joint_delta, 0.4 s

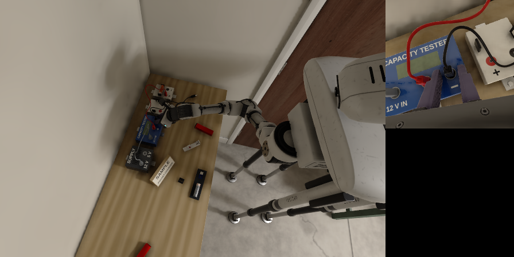R joints 91 57 -86 119 36 -76 40, 744 -246 68, 62 -21 -76, -31 -95 0, 26. Torso joints 654. Base. Camera 623 292 1036, -6 -45 -89, -100 -3 8

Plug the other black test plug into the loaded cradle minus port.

R538543514597529415500500 B500500500
